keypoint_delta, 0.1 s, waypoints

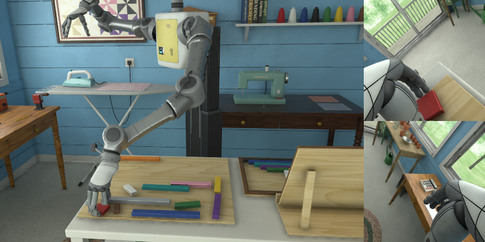R -571 57 1717, 0 100 0, -84 0 -54, 104, tips 9 -10 133, 25 112 135, 7 113 135, -11 113 131. L -278 577 867, 0 100 0, 27 0 96, 51, tips 13 -17 134, 25 -84 136, 7 -85 136, -11 -44 72. Base. Camera 604, -1 31 95, 100 2 0

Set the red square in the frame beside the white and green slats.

R499500500 L501502500500500504497500496t500500500i500500500m500500500r500500500 B500500500
